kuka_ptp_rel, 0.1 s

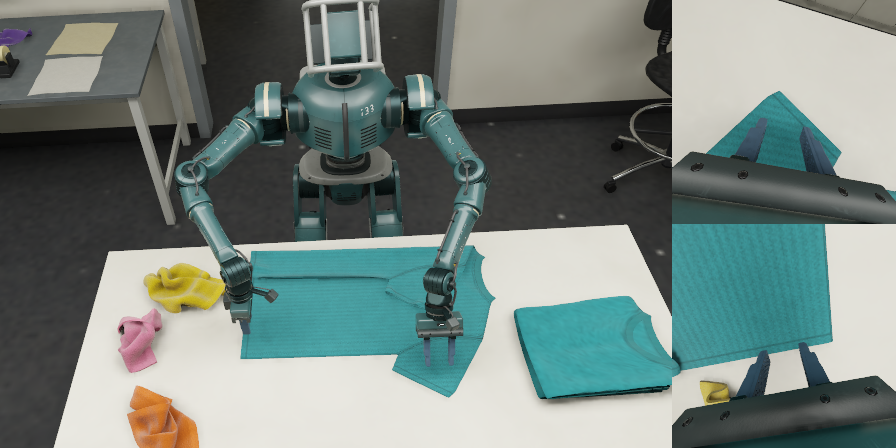R joints 86 40 -101 69 -88 77 -60, 562 -290 855, -1 0 -100, 100 -1 -1, 41. L joints 89 20 -115 51 86 -44 40, 711 201 858, 50 0 -86, 0 -100 0, 47. Torso joints 380. Base. Camera 1620 -32 2281, -70 0 -71, 3 100 -4

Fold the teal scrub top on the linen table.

R: PTP_REL {A1 0.01, A2 0.03, A3 0.00, A4 0.06, A5 -0.01, A6 0.00, A7 0.03}
L: PTP_REL {A1 0.03, A2 0.03, A3 -0.02, A4 0.08, A5 -0.03, A6 0.00, A7 0.06}
SET_base({forward 13.1, left 0.0, turn_left 0.00})
